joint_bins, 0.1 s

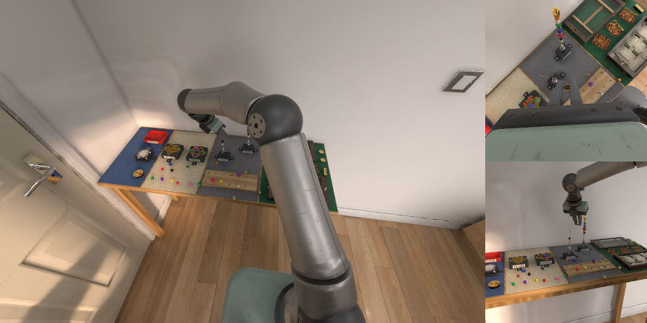R joints -26 45 25 73 -51 71 -76, 603 336 224, 38 -32 -86, -64 -77 0, 12. Torso joints 536. Camera 10 161 743, 65 10 -76, 15 -99 0

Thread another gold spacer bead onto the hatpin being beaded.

125 138 127 106 128 135 118 20 128
